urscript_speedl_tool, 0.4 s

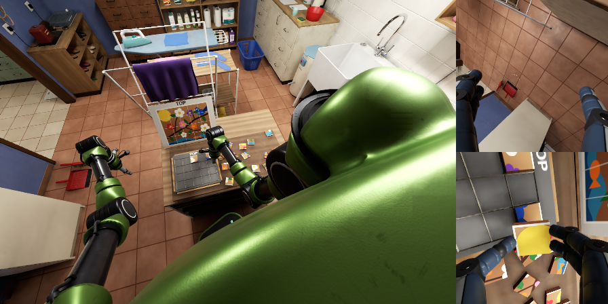R -98 860 454, -19 92 34, -12 -36 92, 44, tips 0 -30 145, 12 31 147, -12 31 147. L -591 774 358, -29 88 38, 53 48 -70, 126, tips 0 75 145, 12 -74 147, -12 -74 147. Base. Head -37 61. Camera 955, 0 88 48, 100 0 0

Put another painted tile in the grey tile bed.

speedl(in_tool([0.236, -0.052, 0.062, 0.39, -0.47, 1.57]), a=5) # right
rq_move(196) # right
set_thumb([0.000, 0.000, 0.000]) # right
set_index([0.000, 0.000, 0.000]) # right
set_middle([0.000, 0.000, 0.000]) # right
speedl(in_tool([0.000, 0.000, 0.000, 0.00, 0.00, 0.00]), a=5) # left
rq_move(0) # left
set_thumb([0.000, 0.000, 0.000]) # left
set_index([0.000, 0.000, 0.000]) # left
set_middle([0.000, 0.000, 0.000]) # left
set_base([0.000, 0.000, 0.000])
set_head([0.00, 0.00])
